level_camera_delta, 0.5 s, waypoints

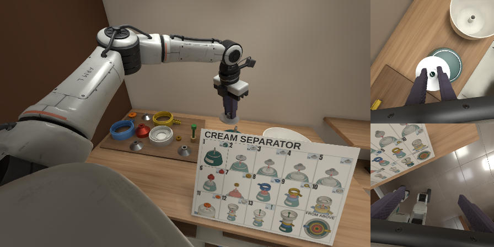R 361 245 22, 0 100 -1, 73 0 -69, 128. L 196 332 498, 25 96 15, 50 1 -87, 23. Base. Head 43 38. Camera 538, 0 61 79, 100 0 0

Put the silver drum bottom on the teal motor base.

R500500500500500500500 L529508469499515500477 B500500500 E500500
